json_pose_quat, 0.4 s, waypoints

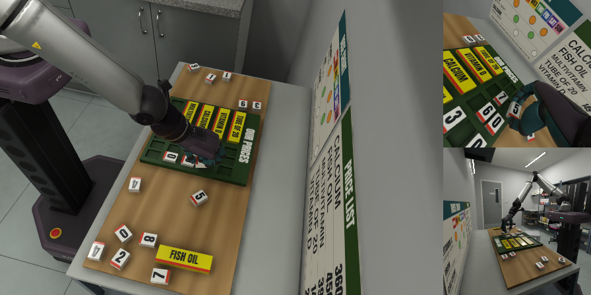R 542 -96 69, -2 0 -100, 95 31 -2, 31, tips 15 25 124, 24 71 125, 6 71 125, -10 43 56, -22 42 51. Base. Camera 642 -515 682, -8 61 -79, 97 22 7
{"arm": {"position": [0.542, -0.096, 0.069], "rotation": [0.007, -0.588, -0.809, 0.004], "gripper": 0.031, "thumb": [0.015, 0.025, 0.124], "index": [0.024, 0.071, 0.125], "middle": [0.006, 0.071, 0.125], "ring": [-0.010, 0.043, 0.056], "little": [-0.022, 0.042, 0.051]}, "base": [0.000, 0.000, 0.000]}

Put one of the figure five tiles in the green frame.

{"arm": {"position": [0.551, -0.085, 0.063], "rotation": [-0.001, -0.705, -0.709, 0.003], "gripper": 0.016, "thumb": [0.016, 0.042, 0.119], "index": [0.023, 0.060, 0.123], "middle": [0.006, 0.062, 0.122], "ring": [-0.010, 0.044, 0.055], "little": [-0.021, 0.042, 0.051]}}
